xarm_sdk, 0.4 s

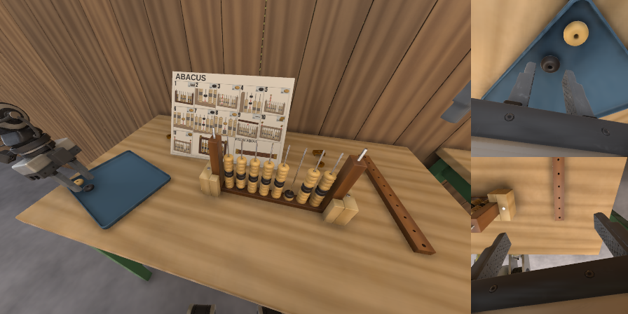R 370 -409 287, 0 0 -100, 0 -100 0, 110. L 420 465 38, -2 -24 -97, 100 -5 -1, 36. Base. Head 1 41. Camera 124 2 401, 76 1 -66, 2 -100 0
right.set_servo_cartesian([370.3, -409.5, 286.9, -180.0, 0.0, 0.0])
right.set_gripper_position(850)
left.set_servo_cartesian([420.3, 464.5, 38.3, -179.6, 14.1, 87.3])
left.set_gripper_position(279)
base.move(0.0, 0.0, 0.0)
head.move(1.1, 40.9)

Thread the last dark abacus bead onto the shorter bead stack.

right.set_servo_cartesian([369.9, -409.7, 286.9, -180.0, 0.0, 0.0])
left.set_servo_cartesian([420.2, 459.7, 20.1, -179.7, 14.1, 87.3])
base.move(-0.1, 0.0, 0.0)
